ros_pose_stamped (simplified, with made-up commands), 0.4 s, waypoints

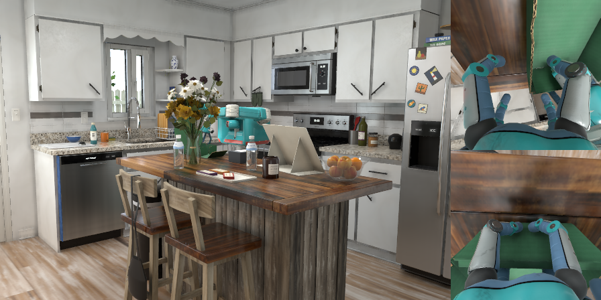R 469 -126 961, 0 -2 -100, -71 71 -1, 17, tips 0 -16 120, 15 0 120, 0 15 120, -15 0 120. L 369 -81 1020, 17 -21 -96, 73 68 -2, 88, tips 0 51 123, 50 0 123, 0 -50 123, -50 0 123. Base. Camera 2311 2411 1340, -65 -75 -12, -75 66 0
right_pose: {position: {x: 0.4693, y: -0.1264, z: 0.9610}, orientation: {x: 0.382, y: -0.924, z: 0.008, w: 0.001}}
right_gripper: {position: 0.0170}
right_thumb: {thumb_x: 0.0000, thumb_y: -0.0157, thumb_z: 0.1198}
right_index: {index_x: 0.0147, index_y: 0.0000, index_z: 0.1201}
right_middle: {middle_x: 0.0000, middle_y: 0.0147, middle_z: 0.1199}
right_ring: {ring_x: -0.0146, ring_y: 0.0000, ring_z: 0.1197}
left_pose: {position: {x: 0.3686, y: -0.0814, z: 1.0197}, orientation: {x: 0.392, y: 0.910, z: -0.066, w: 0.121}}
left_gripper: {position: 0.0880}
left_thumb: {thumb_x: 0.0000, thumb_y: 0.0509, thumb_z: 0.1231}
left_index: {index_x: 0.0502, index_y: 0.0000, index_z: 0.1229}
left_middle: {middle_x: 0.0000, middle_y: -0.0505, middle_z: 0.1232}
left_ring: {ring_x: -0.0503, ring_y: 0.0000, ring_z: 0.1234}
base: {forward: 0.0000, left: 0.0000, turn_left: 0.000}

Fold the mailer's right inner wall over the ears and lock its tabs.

right_pose: {position: {x: 0.4693, y: -0.1262, z: 0.9612}, orientation: {x: 0.383, y: -0.924, z: 0.007, w: 0.002}}
right_gripper: {position: 0.0030}
right_thumb: {thumb_x: 0.0000, thumb_y: -0.0139, thumb_z: 0.1187}
right_index: {index_x: 0.0087, index_y: -0.0005, index_z: 0.1174}
right_middle: {middle_x: 0.0000, middle_y: 0.0102, middle_z: 0.1171}
right_ring: {ring_x: -0.0106, ring_y: -0.0020, ring_z: 0.1177}
left_pose: {position: {x: 0.3689, y: -0.0822, z: 1.0202}, orientation: {x: 0.392, y: 0.910, z: -0.066, w: 0.120}}
left_thumb: {thumb_x: 0.0000, thumb_y: 0.0512, thumb_z: 0.1233}
left_index: {index_x: 0.0503, index_y: 0.0000, index_z: 0.1231}
left_middle: {middle_x: 0.0000, middle_y: -0.0508, middle_z: 0.1231}
left_ring: {ring_x: -0.0502, ring_y: 0.0000, ring_z: 0.1232}
base: {forward: -0.0003, left: 0.0000, turn_left: -0.001}
